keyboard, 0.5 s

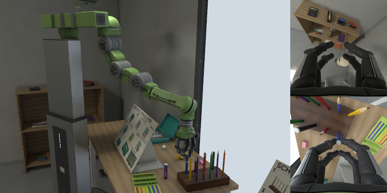R 200 586 1180, 0 100 0, -82 0 -57, 7, tips 19 -11 146, 18 12 146, -18 6 145, -18 -6 145. L -663 167 2289, -22 67 71, 84 -25 49, 25, tips 18 21 147, 18 -20 147, -18 -20 147, -18 20 147. Base. Camera 1489, 0 24 97, 100 0 0

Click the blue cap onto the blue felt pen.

R> a1 f1 w1 x7 thumb 0 -5 2 index 0 7 4 middle 0 6 4 ring 0 -6 4
